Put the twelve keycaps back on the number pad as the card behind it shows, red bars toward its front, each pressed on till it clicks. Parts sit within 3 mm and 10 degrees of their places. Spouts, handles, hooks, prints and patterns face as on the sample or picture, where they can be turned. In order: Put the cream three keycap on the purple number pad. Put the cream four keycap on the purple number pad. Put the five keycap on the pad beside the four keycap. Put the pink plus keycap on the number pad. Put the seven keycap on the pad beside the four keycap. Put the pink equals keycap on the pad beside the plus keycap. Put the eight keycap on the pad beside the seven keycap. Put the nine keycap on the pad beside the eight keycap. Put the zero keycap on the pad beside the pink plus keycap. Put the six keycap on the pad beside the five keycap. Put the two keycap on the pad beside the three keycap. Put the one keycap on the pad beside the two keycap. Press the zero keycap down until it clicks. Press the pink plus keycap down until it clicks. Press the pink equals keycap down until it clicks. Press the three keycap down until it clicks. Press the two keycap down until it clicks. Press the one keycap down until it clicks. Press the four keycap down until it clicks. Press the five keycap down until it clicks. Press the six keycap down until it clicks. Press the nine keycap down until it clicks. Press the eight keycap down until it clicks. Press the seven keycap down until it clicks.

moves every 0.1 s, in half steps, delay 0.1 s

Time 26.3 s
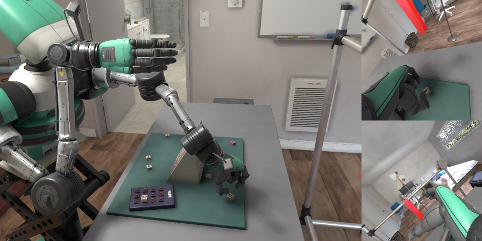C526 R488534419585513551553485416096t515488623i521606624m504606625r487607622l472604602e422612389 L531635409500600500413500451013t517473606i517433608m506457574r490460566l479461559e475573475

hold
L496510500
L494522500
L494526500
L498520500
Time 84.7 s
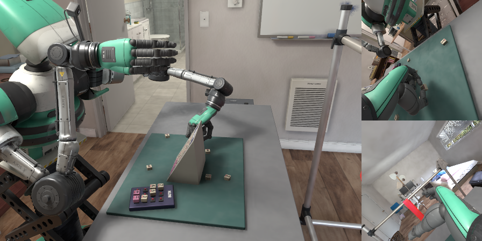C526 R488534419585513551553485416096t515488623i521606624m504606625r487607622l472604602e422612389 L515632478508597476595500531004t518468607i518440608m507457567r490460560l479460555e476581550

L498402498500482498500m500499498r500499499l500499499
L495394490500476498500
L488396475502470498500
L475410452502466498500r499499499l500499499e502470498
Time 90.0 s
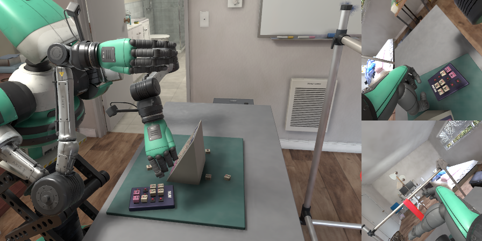C526 R487534419585513551553485416096t515488623i521606624m504606625r487607622l472604602e422612389 L485612412519596521491481598013t517473606i517433608m507457574r490458564l479461558e486561510

L587444542491494513500r500501501
L595460547491494515500
L597470553491494517500r500501501
L590480566491492517500
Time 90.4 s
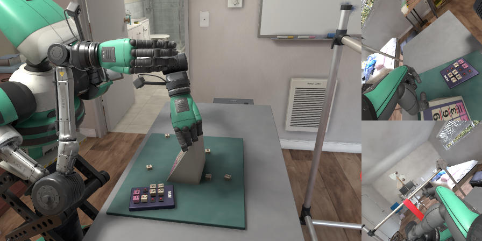C526 R488534419585513551553485417096t515488623i521606624m504606625r487607622l472604602e422612389 L501599420509598516489486598013t517473606i517433608m507457574r490459565l478461560e486561519

L579490580491492517500e494514554
L562504593489494517500e489516567
L547516600489494517500
L529528604489494517500
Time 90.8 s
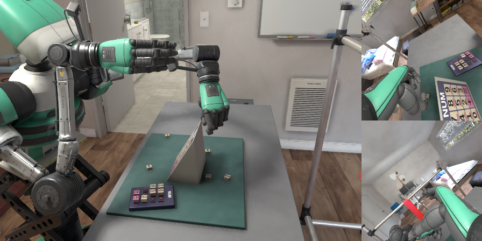C526 R488534419585513551553485417096t515488623i521606624m504606625r487607622l472604602e422612389 L517597435496600508486491599013t517473606i517433608m507457574r490460566l478461560e484564530

L515534605491494517500
L505546603491496515500
L501554596491496515500
L500570582493496514500
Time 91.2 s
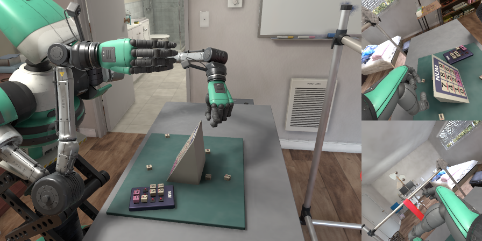C526 R488535419585513551553485417096t515488623i521606624m504606625r487607622l472604602e422612389 L521603454485599501483496598013t517473606i517433608m507457574r490460566l478461560e479571547

L501584564495498510500
L499592538498500506500e482520525
L499588516e491516511
L500572504
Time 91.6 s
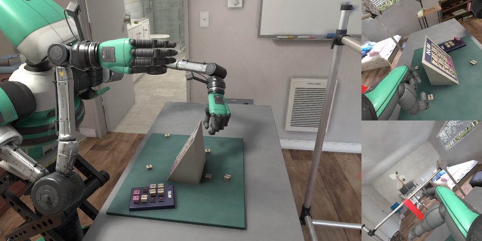C526 R488534420585513551553485417096t515488623i521606624m504606625r487607622l472604602e422612389 L521621471476597495481500598013t517473606i517433608m507457574r490460566l478461560e473577557

L500554500
L500534500
L498522500
L500510500
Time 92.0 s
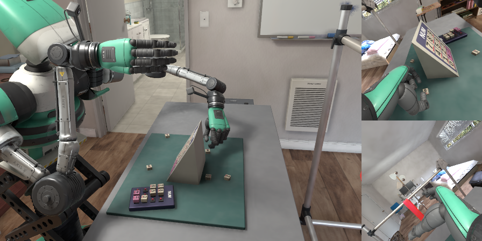C526 R488534419585513551553485416096t515488623i521606624m504606625r487607622l472604602e422612389 L521633471476597495481500598013t517473606i517433608m507457574r490460566l478461560e472580557

L500504500
hold
hold
hold
L498508500500498500500
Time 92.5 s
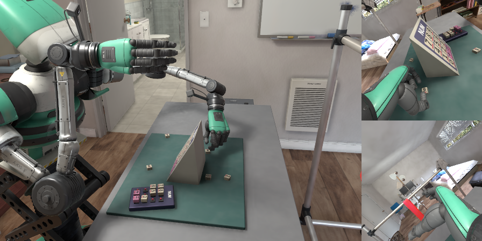C526 R488534419585513551553485416096t515488623i521606624m504606625r487607622l472604602e422612389 L521635471476597495481500598013t517473606i517433608m507457574r490460566l478461560e472580557

L498518502
L498522502
L500518500
L500514500
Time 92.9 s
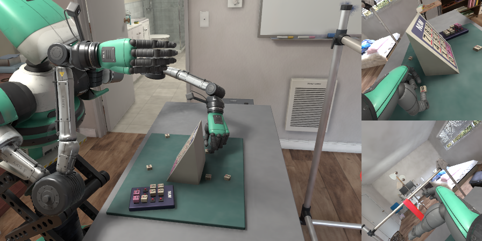C526 R488534419585513551553485416096t515488623i521606624m504606625r487607622l472604602e422612389 L521638471476597495480500598013t517473606i517433608m507457574r490460566l478461560e472581557

L500508500
hold
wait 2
Lt501495500i501505500
hold
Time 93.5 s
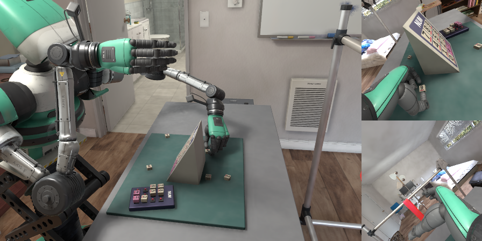C526 R488534419585513551553485416096t515488623i521606624m504606625r487607622l472604602e422612389 L521640471476597495480500598013t517473606i517433608m507457574r490460566l478461560e472582557

Lt500496500i500505500
Lt500498500i501505500
Li501505500
Lt500499500i501505500
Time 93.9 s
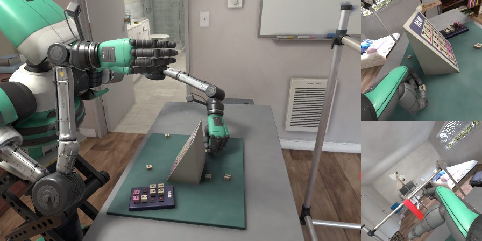C526 R488534419585513551553485416096t515488623i521606624m504606625r487607622l472604602e422612389 L521640471476597495480500598005t518468606i518439608m507457574r490460566l478461560e472582557

Lt500502500i500501500
Lt500499498i500502498m500500499r500500499l501500499
Lt500497498i500503498m500500497r500500497l501500497
Lt500496499i500504498
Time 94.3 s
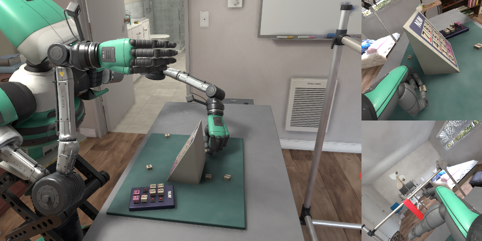C526 R488534419585513551553485416096t515488623i521606624m504606625r487607622l472604602e422612389 L521640471476597495480500598005t518469606i518441608m507457573r490460566l479461559e472582557

L500496500m500500497r500500497
L500492500i501505498m500500497r500500497l501500497
L500480500t500497498m500500497
L498466500500496500500m500500497r500500497
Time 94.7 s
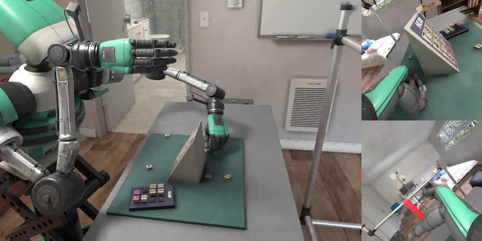C526 R488534419585513551553485416096t515488623i521606624m504606625r487607622l472604602e422612389 L521639471476597495480500598005t518468607i518441608m507457569r490460562l479461556e472582557

L498450500500492500500m500500497r500500497l500499498
L498436500500488500500
L500422500500486500500
L500410502500482500500m500499498r500499499l500499499e491470513
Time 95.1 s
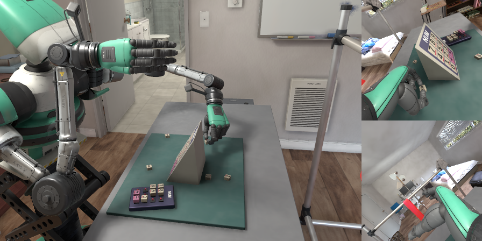C526 R488534419585513551553485417096t515488623i521606624m504606625r487607622l472604602e422612389 L521627471477597494474500596004t518468607i518440608m507457566r490460559l479460553e471579559

L496398496500476500500e491466513
L491396485500472502500e493470510
L478408466500468502500r499499499e500476500
L470424448500464500500
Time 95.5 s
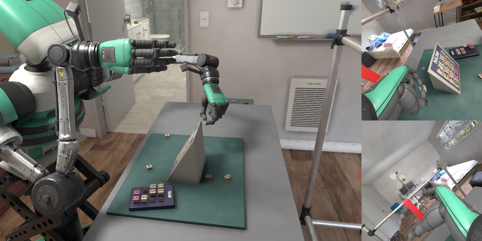C526 R487535420585513551553485416096t515488623i521606624m504606625r487607622l472604602e422613389 L520607469478597490457500590005t518468607i518440608m507456564r490459558l479459553e469573561

L457448431500464500500
L448474416500464500500
L444488408500464500500
L445496406498464500500e531482452
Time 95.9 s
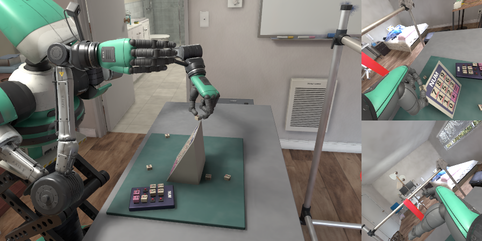C526 R487534420585513551553485416096t515488623i521606624m504606625r487607622l472604602e422612389 L511598454482597485435500576005t518468607i518440608m507456564r490458558l478459553e472569558

L442500408498464502500
L442500408500464502500
L442500408500464500500
L443500406500464500500e535476398
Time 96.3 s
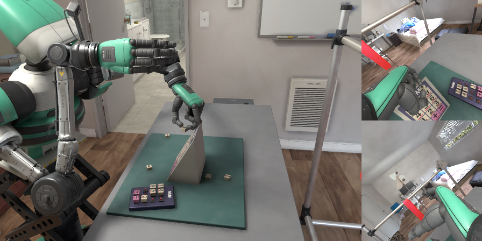C526 R488534420585513551553485416096t515488623i521606624m504606625r487607622l472604602e422612389 L499598435486597480418499557005t518468607i518440608m507456564r490458558l478459553e479566545

L442502408500464500500e528474388
L444506410500462500500e519474377
L448518416500462500500e509482378
L455540429500462500500e500496386
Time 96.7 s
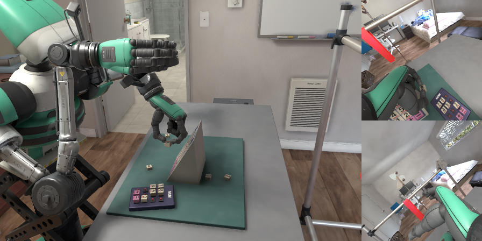C526 R488534419585513551553485416096t515488623i521606624m504606625r487607622l472604602e422612389 L487599415491597477406499533005t518468607i518440608m507456564r490458558l478459553e485561522

L467560450498462500500e496512410
L480586471500464500500e495528427
L491596487500468500500e496538448
L496592498500472500500e497540464
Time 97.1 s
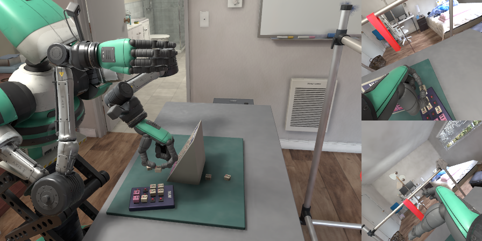C526 R487534419585513551553485416096t515488623i521606624m504606625r487607622l472604602e422612389 L481613406497597476400499507005t518468607i518440608m507456564r490458558l478459553e485563502

L498576502500480500500e498536476
L498558502500488500500e497528484
L500540502500494498500
L500526502
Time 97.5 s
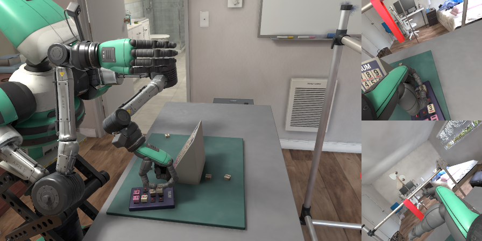C526 R488534419585513551553485416096t515488623i521606624m504606625r487607622l472604602e422612389 L481628405500597476400499494005t518468607i518440608m507456564r490458558l478459553e484570496

L500516502
L500506500
hold
hold
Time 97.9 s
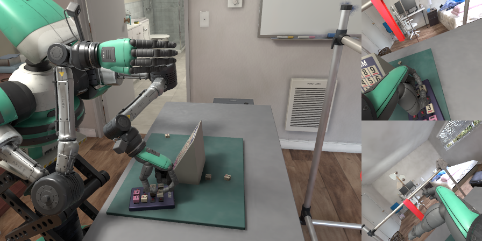C526 R488534419585513551553485416096t515488623i521606624m504606625r487607622l472604602e422612389 L481631406501597476400500494005t518468607i518440608m507456564r490458558l478459553e484572496

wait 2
L500502502500498500500
L500506502500496498500
L500510500500496498500
L500512500
L500510500
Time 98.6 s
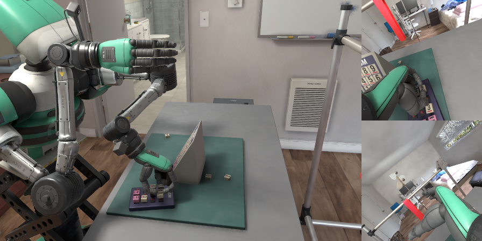C526 R488534419585513551553485416096t515488623i521606624m504606625r487607622l472604602e422612389 L481632406502597476400500492005t518468607i518440608m507456564r490458558l478459553e484573495

L500506500
L500504500
hold
hold
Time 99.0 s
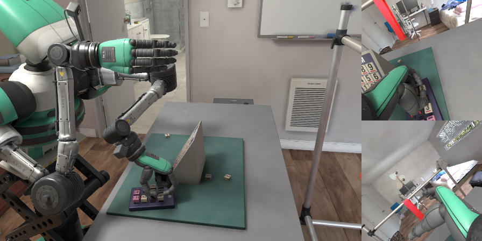C526 R488534419585513551553485416096t515488623i521606624m504606625r487607622l472604602e422612389 L482634406502597476400500492005t518468607i518440608m507456564r490458558l478459553e484574495

hold
Lt499497498r500499500
hold
hold
Lt499498499i500502499
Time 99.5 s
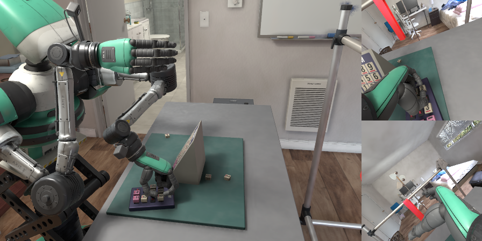C526 R488534419585513551553485416096t515488623i521606624m504606625r487607622l472604602e422612389 L482634406502597476400500492005t518468607i518440608m507456564r490458558l478459553e484574495

L500498502t501500500i500501500r500501500
L500496502t500501500i500499500
L500492500t501502500i500498500
L500488500t500503500i500497500
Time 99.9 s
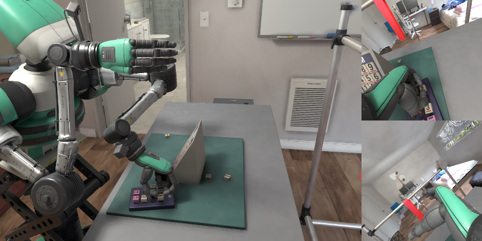C526 R488534419585513551553485416096t515488623i521606624m504606625r487607622l472604602e422612389 L482634406502597476400500492005t518469607i518440608m507456564r490459558l478459553e484574495

L498480500t499505500i499494499m500501504r500500502l500501502
L498464500498502500500t499503499m500500506r500500504l500501504
L502454498498506500500m500501507r500501503l500501503e503474510
L521460491498516500500t500499500i500499500m500500506r500500502e505474520
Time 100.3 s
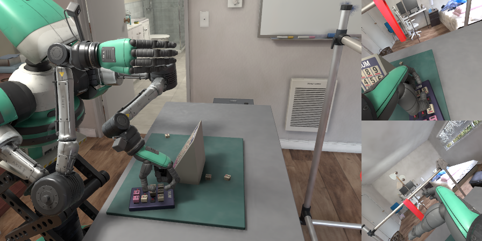C526 R488534419585513551553485416096t515488623i521606624m504606625r487607622l472604602e422612389 L482628406502597475400501493012t517473606i517434608m507456569r490459561l478460555e484572495

L539472485498528502500r500500502l500500502
L553480482496534502500r500500502
L558490480494536500500r500500502
L562494476494538500500r500500502l501500502
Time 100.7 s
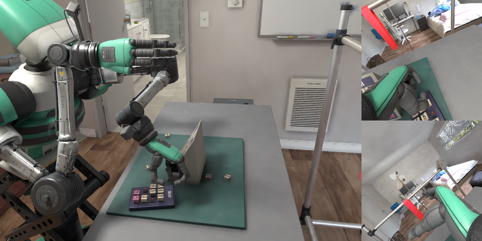C526 R488534419585513551553485416096t515488623i521606624m504606625r487607622l472604602e422612389 L490623402497596473401500512012t517472607i517434608m507456573r490459563l478460557e485569501

L562496476494538502500m500500501r500500502
L562498476494538502500r500500502e503504520
L560500476494538502500l500501501
L558500480496538502500
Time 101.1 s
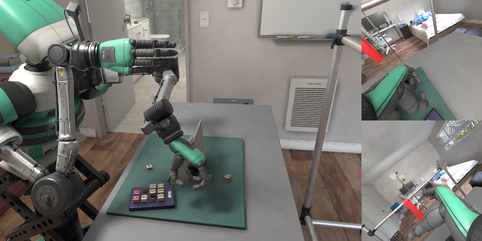C526 R488534419585513551553485416096t515488623i521606624m504606625r487607622l472604602e422612389 L502622397488595472408500539011t517472607i517434608m507457574r490459565l479460559e486570506

L553500486496538504500
L549500493494538504500
L544500499494538502500
L540502505496538502500
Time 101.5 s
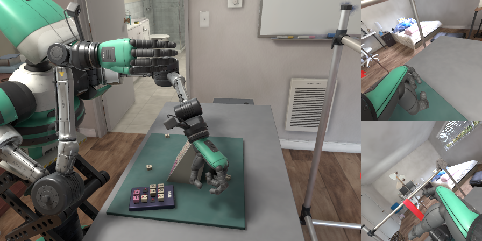C526 R488534419585513551553485416096t515488623i521606624m504606625r487607622l472604602e422612389 L513622395478594474422499563011t517472607i517434608m507457574r490459566l478461560e486573507

L533502510496538502500
L527502516496538504500
L522504524498538504500
L516504529498538504500
